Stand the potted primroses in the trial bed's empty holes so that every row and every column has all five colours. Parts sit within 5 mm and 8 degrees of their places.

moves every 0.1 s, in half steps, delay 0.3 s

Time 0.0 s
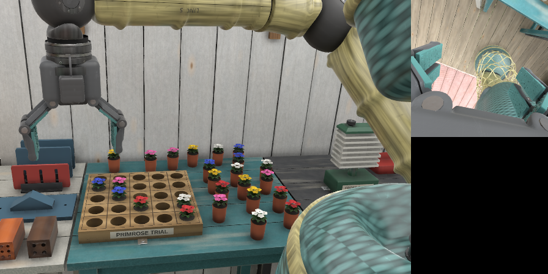C522 R452565395500600500595500532112e561515445

hold
B500500505
B500500519
R498500498 B500500537
B500500551
B500500559
R500500498 B500500562
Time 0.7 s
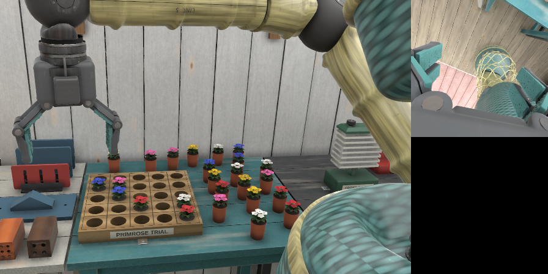C522 R449565389500600499593500537112e554515444

B500500559
B500500549
B500500534
B500500516
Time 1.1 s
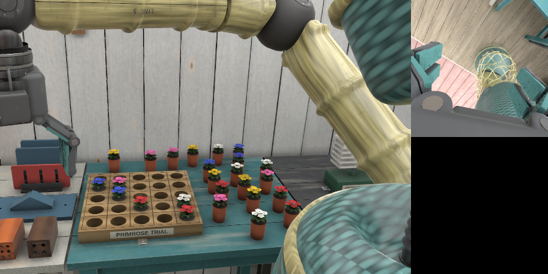C522 R438565366500600500585500553112e532515440

R502498504
hold
hold
hold
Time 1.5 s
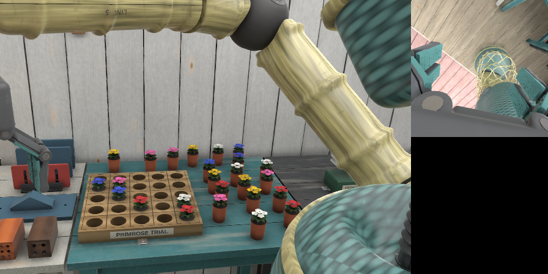C522 R436565358500600500581500559112e525514438

hold
hold
R515500515500502500460
R531500533500504500460
R554498556500506500460
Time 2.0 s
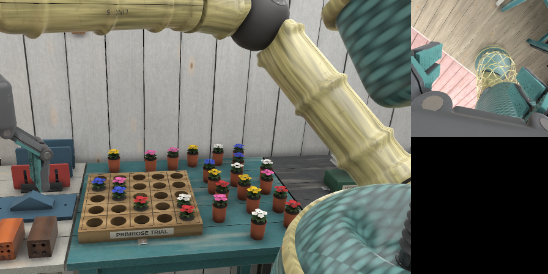C522 R436565358500600500581500559112e525515438

R569498571500508500469
R575498577500508500500
R575500577500508500500
R575500577500510498500
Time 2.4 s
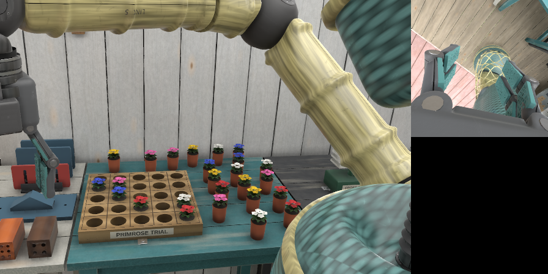C522 R446565369500600500584501555057e536514448

R575498579500510498500
R575498579500508498500e594506550
R577500579502508498500e596508546
R577500577502510498500
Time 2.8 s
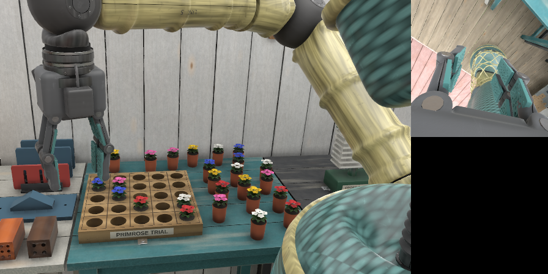C522 R461565384499600500587501550056e556516462

R575500579500510498500
R575498579500508498500
R575498579500508498500
R575498577500510498500
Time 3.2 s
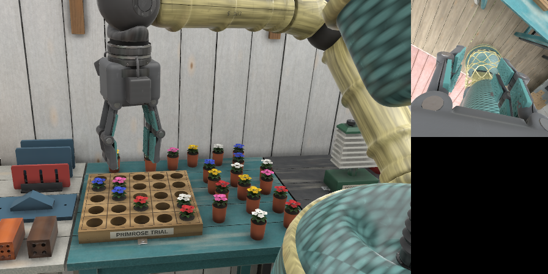C522 R478565401499600500590501544056e577520473

R575500577502510498500
R577500579502508498500
R575498577500508498500
R575498579500510498500
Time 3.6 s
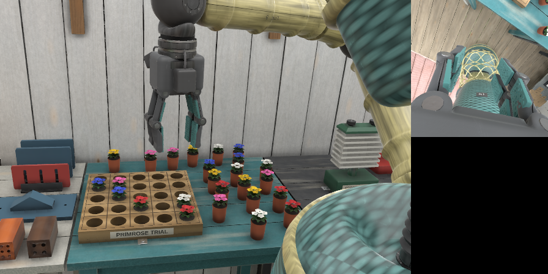C522 R494565419499600499593501538056e600526479

R575500579502510500500
R575500579502508500500e592546506
R575500577500508498500e584546503
R573510577500510498500e584550501
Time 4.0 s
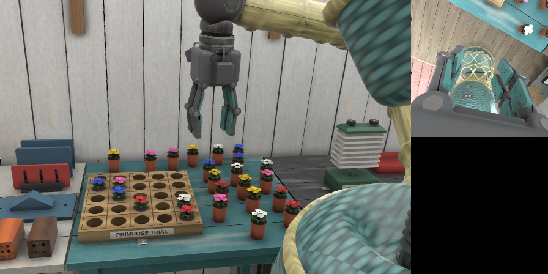C522 R511565436500600499595501531056e622534482

R571522575502508498500e588536489
R565544568502508498500e585530483
R556564558502508498500e576540487
R542584546e560554498
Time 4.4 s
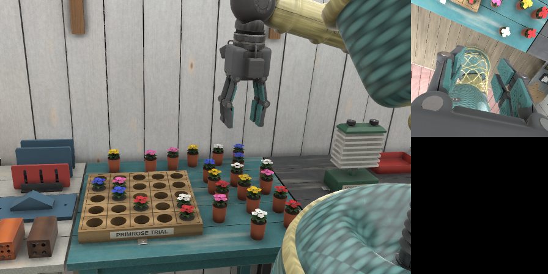C522 R527567453499600499597501525056e641544482

R531594537500504500500
R525600527
R519602519
R513604514502502500500
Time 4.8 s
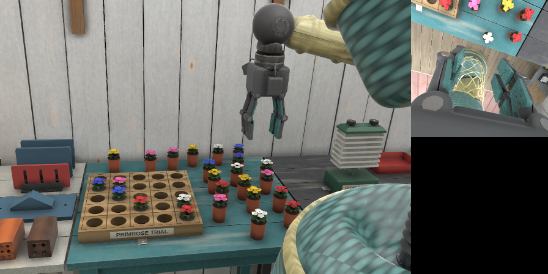C522 R539583465500600500598500521056e655555480

R508604510
R506602506e514544503
R504596504e510546506
R502572502e506532504
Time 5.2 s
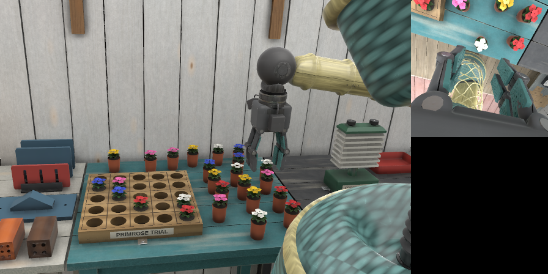C522 R543606469500600500598500519056e661565480

R500544500
R498520498
hold
hold
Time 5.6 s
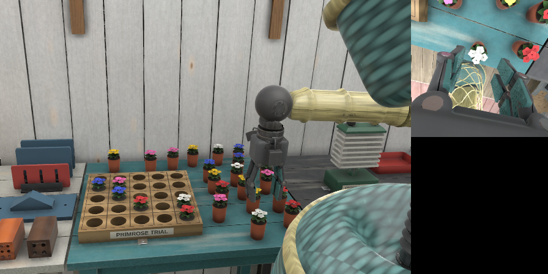C522 R544624470500600500598500519056e663572481

hold
hold
hold
R498498498
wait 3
R498530500
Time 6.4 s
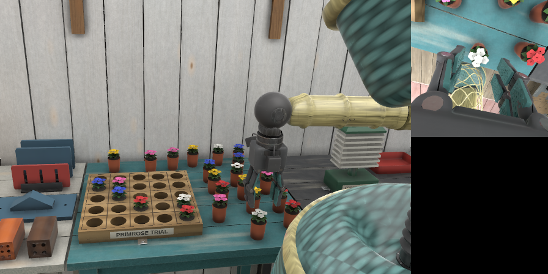C522 R543626470500600500598500519056e663572481

R494562502
R496576502
R498572502500500500490
R500548498
R500522498
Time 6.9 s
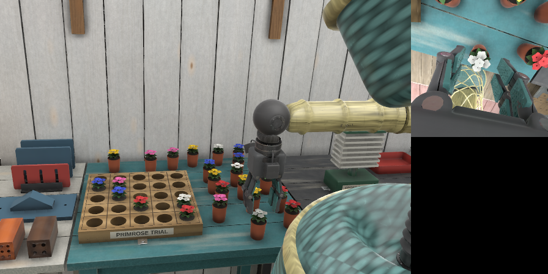C522 R543635470500600500598500519056e662575482

hold
hold
R498500500500500500490
hold
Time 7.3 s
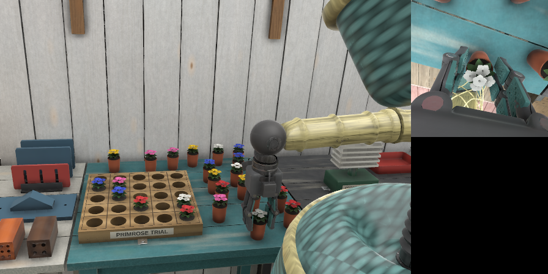C522 R543644470500600500598500519046e662577483

hold
R500500498
R500496498
R498478498
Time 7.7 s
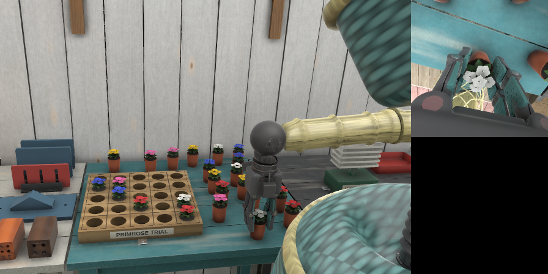C522 R543644470500600500598500519038e662577483

R494456498
R478430499e478476507
R454414498
R428426497
R406446496
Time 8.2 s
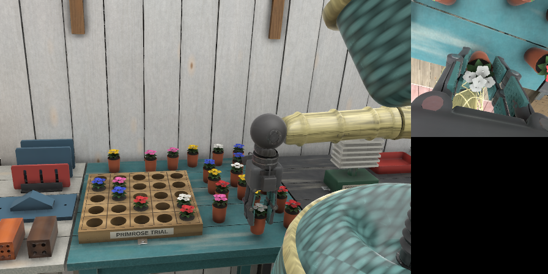C522 R541634470500600500598500519038e660574483

R396468496500502500500
R392484496
R390494496e387478524
R390498496e387486520
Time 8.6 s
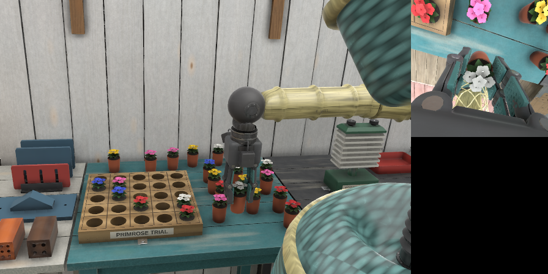C522 R522622469500600500598500518038e640563489

R390502498
R390500498
R390500496
R388500496
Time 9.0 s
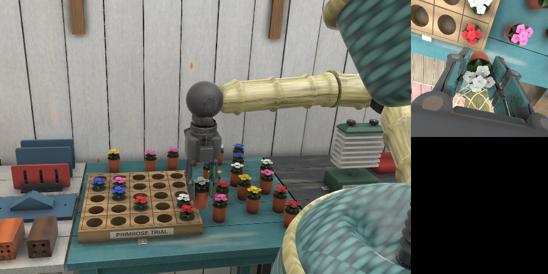C522 R498621469501600500598499518038e615559494

R388500496
R390502496e396504492
R394506498
R402510500
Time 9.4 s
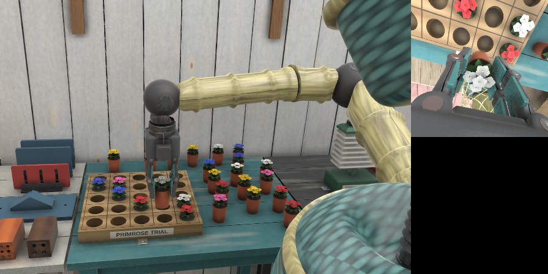C522 R470621468501600500598499518038e590556493

R430516499
R462522499
R486514503
R496504502500502502500
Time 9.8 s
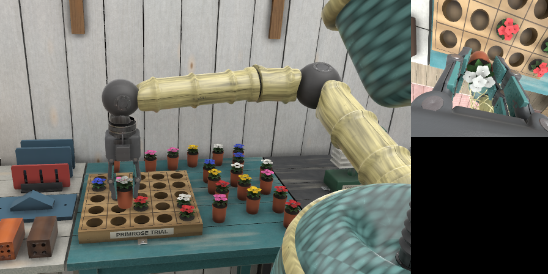C522 R453623468501600500598499518038e570558490

hold
hold
hold
hold
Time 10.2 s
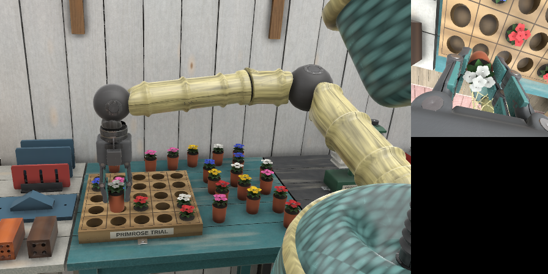C522 R451625468500600500599500517038e568559490

R502500500
hold
R502500500
hold
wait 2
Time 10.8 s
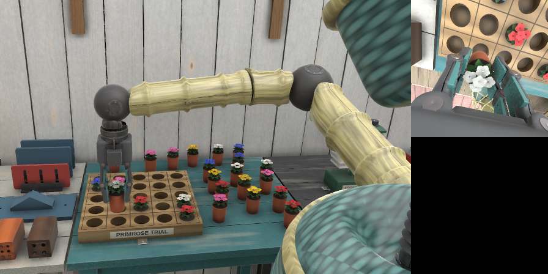C522 R451625468500600500599500517038e569559490

R500502504
R502508508
R502520506
R500532502
R500542498
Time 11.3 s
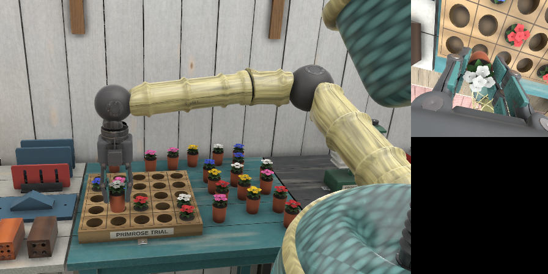C522 R452626469500600500599500517038e569559491

R500548498
R500544500
R500536500
R498524498
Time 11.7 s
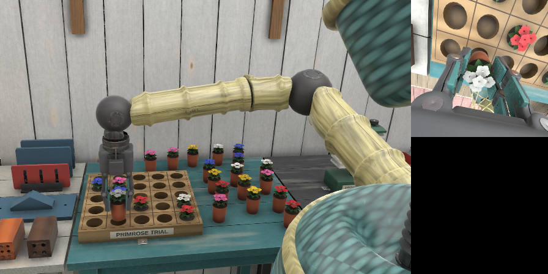C522 R452635469500600500599500517038e569563492

R500512500
R500504500
hold
hold
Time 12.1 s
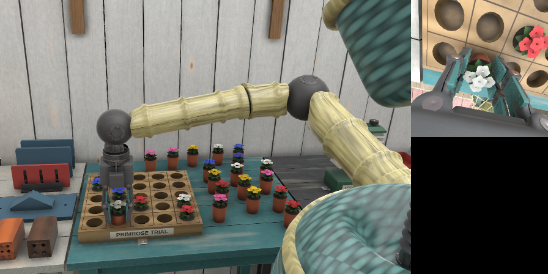C522 R452641469500600500599500517038e568566492

R500502500500500500508
hold
hold
hold
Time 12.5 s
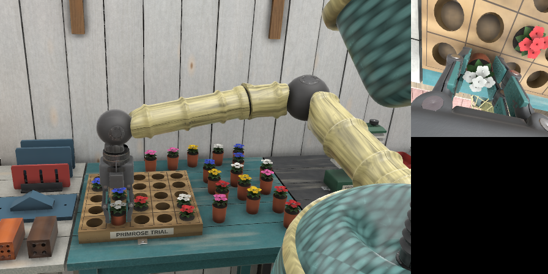C522 R452641469500600500599500517040e568566492

R500488498
R500468498
R502446500
R506430502
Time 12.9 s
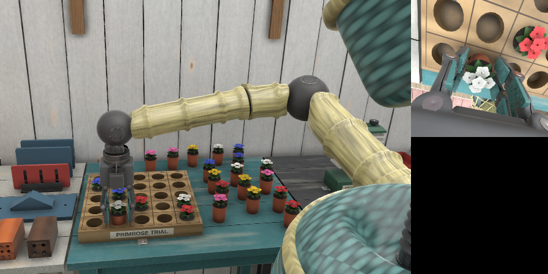C522 R452640469500600500599500517046e568565492

R526438509500500500510
R559464520e560490510
R585488529e585504517
R599496536e599506516
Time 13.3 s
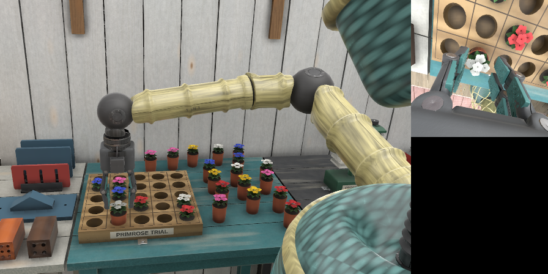C522 R454627470500600500599500517047e572559491

R601498536e605506512
R601500536500498498500e604508508
R601500536e604512504
R601500536
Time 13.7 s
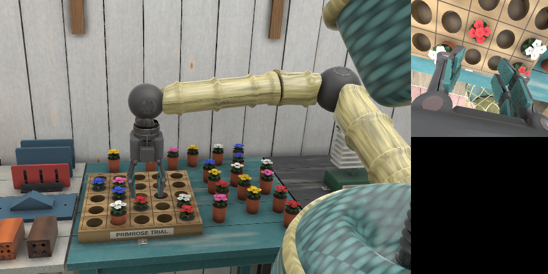C522 R475626477499600500598501517056e593560495

R603500536
R603500536
R601500534
R601500534
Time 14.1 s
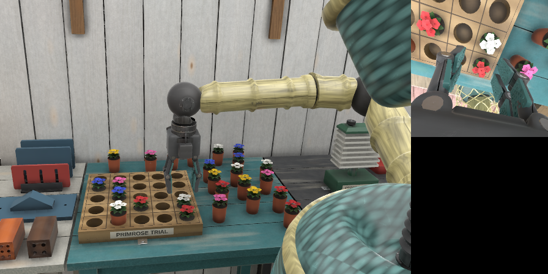C522 R497626485500600500598500518056e617563494

R599500536e599526478
R601498536e599530474
R599502536
R597506534
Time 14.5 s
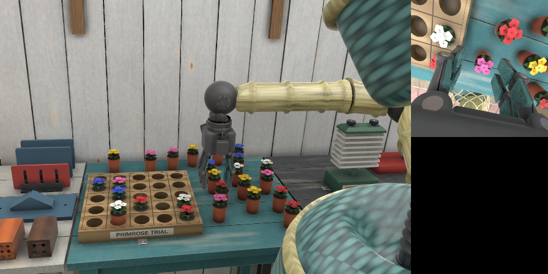C522 R522626494500600500598501518056e640567490

R579512527
R547518516
R520516507
R506508502
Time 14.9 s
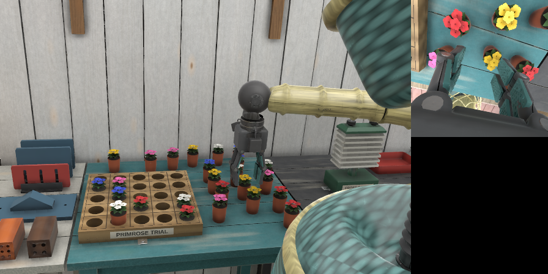C522 R540627500499600500598501518056e659573483

hold
hold
hold
hold
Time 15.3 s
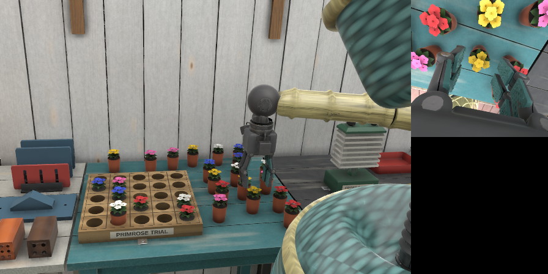C522 R543629501500600500598500518056e662574482

hold
R496498498
hold
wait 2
R500524498500498500500
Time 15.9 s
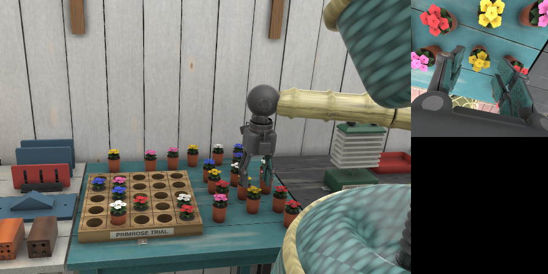C522 R543629501500600500598500518056e661574483

R500550498
R500562500
R500556500500500500490
R500538500
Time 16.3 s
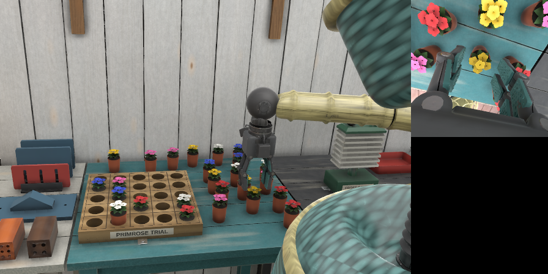C522 R543635501500600500598500519056e661576483

R500518500
hold
R500500498
R498498498502500500489
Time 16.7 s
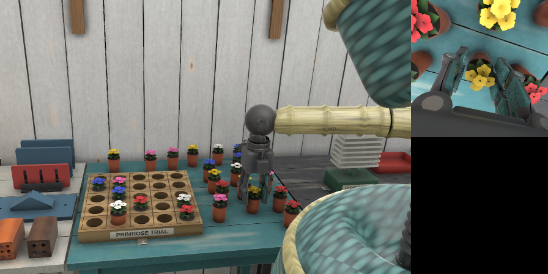C522 R543644501500600500598500519046e661578483

hold
hold
R500500500
R500496500
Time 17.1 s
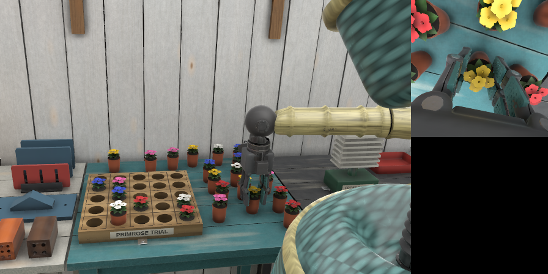C522 R543644501500600500598500519038e661578483

R500478498e500502500
R498454498
R488426494
R476404491
R453404484
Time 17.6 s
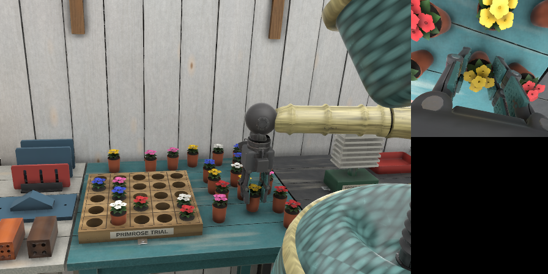C522 R543639501500600500598500519038e661577483

R435418476
R417438471e423460525
R405458468
R399478466
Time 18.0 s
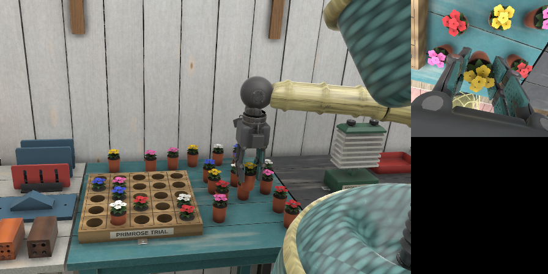C522 R531618497500600501598500519038e653568486

R397490466
R397498464500502502500
R397500464
R395500466e396488512
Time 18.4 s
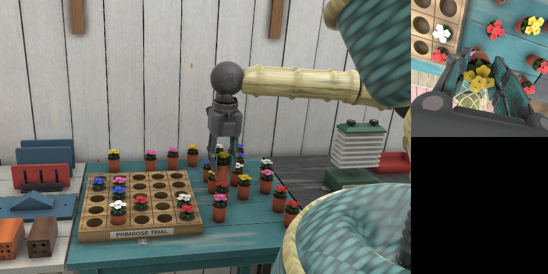C522 R512613491501600500598499519038e632560491

R395500464
R397502464
R397500464
R395500464
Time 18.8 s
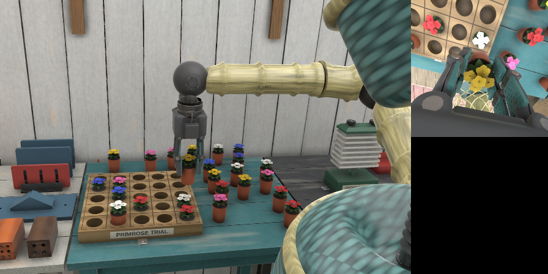C522 R489613483501600500598499518038e608556493

R395500466
R397500466
R397500466
R397504466e399508480
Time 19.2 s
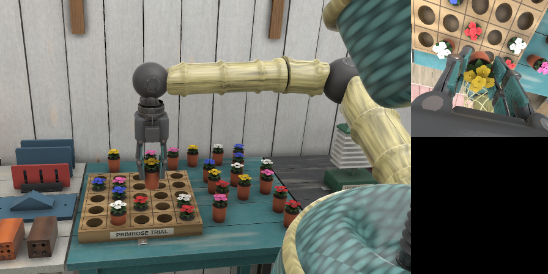C522 R466614476501600500598499518038e585553491

R401512468
R423532475
R447546484500502502500
R476548493
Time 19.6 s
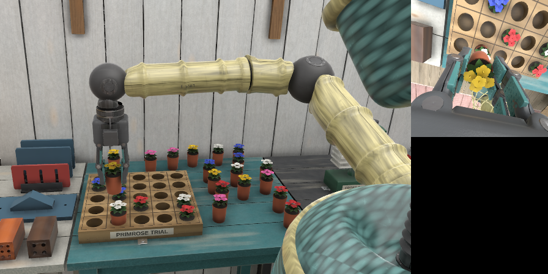C522 R444615468501600500598499518038e562554487

R494540500
R502522502
hold
R500500500
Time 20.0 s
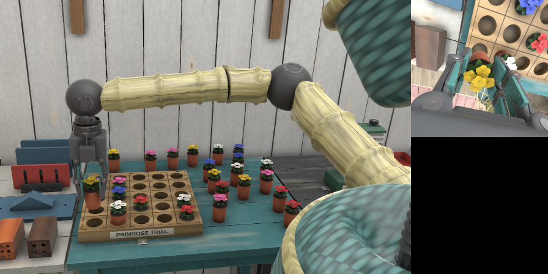C522 R437624466500600500599500517038e554558485

hold
hold
hold
R502500500
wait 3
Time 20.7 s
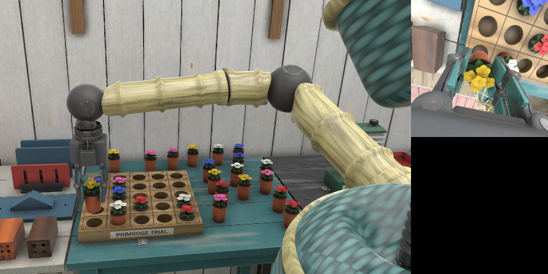C522 R437625466500600500599500517038e555559486

R500518500
R500538500
R500550502
R500548500
